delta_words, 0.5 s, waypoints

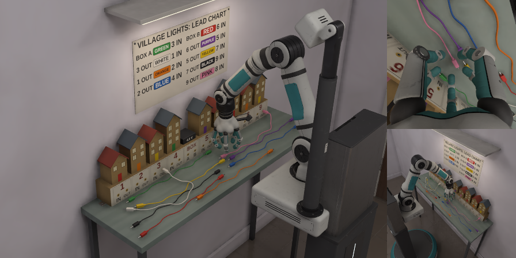R 161 1309 2124, 9 99 9, -68 12 -72, 51, tips 0 -34 147, 32 -10 147, 20 27 146, -20 27 147, -32 -10 147. Base. Camera 2229, 1 50 86, 100 -1 0

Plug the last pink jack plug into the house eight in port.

R right 2 down 16 away 6 close 9t500505500i495502500m497496500r503496500l504501500 B500500500
